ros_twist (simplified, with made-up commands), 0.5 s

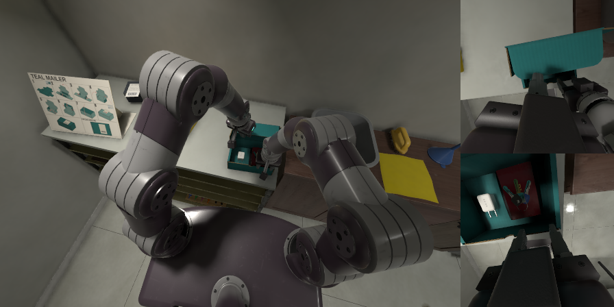R 404 -86 938, 16 0 -99, -2 -100 0, 48. L 466 25 1077, 32 -12 -94, -37 -93 -1, 0. Base. Head 9 59. Camera 5 11 1676, 51 8 -86, 15 -99 0

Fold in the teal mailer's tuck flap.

right_twist: {linear: {x: 0.001, y: -0.001, z: -0.001}, angular: {x: 0.00, y: 0.00, z: 0.00}}
right_gripper: {position: 0.048}
left_twist: {linear: {x: 0.002, y: 0.008, z: -0.066}, angular: {x: -0.02, y: -0.01, z: -0.16}}
left_gripper: {position: 0.001}
cmd_vel: {linear: {x: 0.000, y: 0.000}, angular: {z: 0.000}}
head: {pan: 0.00, tilt: 0.00}
